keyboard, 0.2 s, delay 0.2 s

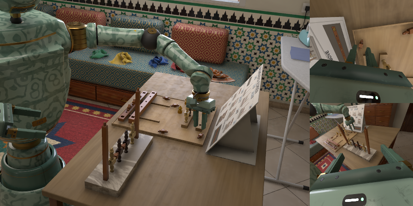R -304 488 777, 86 33 38, 40 0 -91, 110. L 224 681 1131, 8 99 -7, -76 10 65, 27. Base. Camera 752, 3 46 89, 100 -6 0

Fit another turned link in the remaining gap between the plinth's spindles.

L> w1
